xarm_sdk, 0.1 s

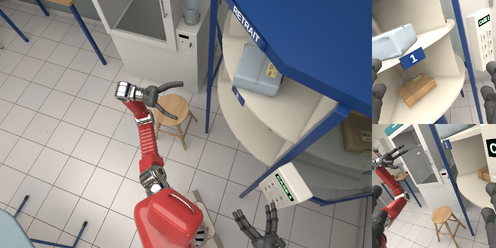R 378 -81 1240, 18 98 -8, 91 -20 -37, 126, tips 18 -74 147, 18 74 147, -18 74 147, -18 -74 147. L 296 441 1301, 82 -56 -8, -55 -75 -35, 126, tips 18 74 147, 18 -74 147, -18 -74 147, -18 74 147. Camera 169 -59 2206, 12 39 -91, 91 -41 -6
right.set_servo_cartesian([378.0, -81.2, 1240.2, -101.4, -67.6, -0.1])
right.set_gripper_position(850)
right.move_thumb(18.4, -73.8, 146.7)
right.move_index(18.4, 73.6, 146.7)
right.move_middle(-18.4, 73.6, 146.7)
right.move_ring(-18.4, -73.6, 146.7)
left.set_servo_cartesian([296.4, 440.6, 1300.7, -103.3, -68.7, -112.0])
left.set_gripper_position(850)
left.move_thumb(18.4, 74.0, 146.6)
left.move_index(18.4, -74.1, 146.5)
left.move_middle(-18.4, -74.1, 146.5)
left.move_ring(-18.4, 74.1, 146.5)

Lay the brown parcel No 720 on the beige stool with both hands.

right.set_servo_cartesian([378.0, -81.7, 1220.9, -101.4, -67.6, 0.0])
left.set_servo_cartesian([295.8, 440.9, 1281.5, -103.4, -68.7, -112.1])
